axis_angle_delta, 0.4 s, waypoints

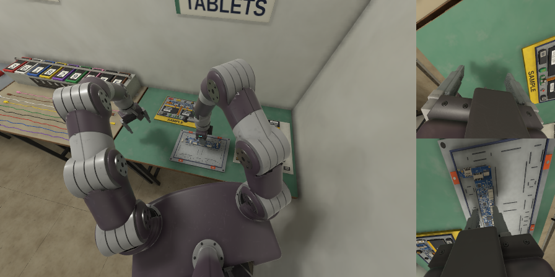R 413 -75 46, -1 0 -100, -92 39 0, 32. L 546 243 87, 1 0 -100, 50 -87 1, 94. Base. Camera 10 -13 720, 51 -11 -85, -21 -98 0

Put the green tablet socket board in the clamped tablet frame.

right position: -1.1 -3.5 1.1; rotation: 0.00 0.00 1.00 24.2
left position: 0.0 0.0 -0.1; rotation: 0.76 0.64 0.04 0.1
base: 0.0 0.0 0.0
